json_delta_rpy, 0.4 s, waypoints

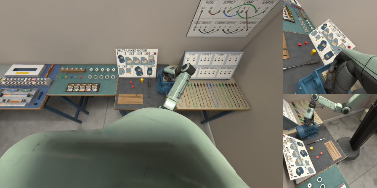R 692 -14 191, 4 4 -100, 63 77 6, 0, tips 23 43 129, 25 67 131, 8 53 86, -14 49 78. Base. Camera 92 20 914, 46 15 -88, 31 -95 0

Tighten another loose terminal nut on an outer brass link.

{"arm": {"position": {"x": -0.6, "y": 0.0, "z": -0.9}, "grip": 0.02, "thumb": {"thumb_x": -8.7, "thumb_y": -2.6, "thumb_z": 0.0}, "index": {"index_x": 7.5, "index_y": 2.8, "index_z": 0.0}, "middle": {"middle_x": 0.0, "middle_y": 0.0, "middle_z": -0.7}, "ring": {"ring_x": 0.0, "ring_y": 0.0, "ring_z": -0.8}}}
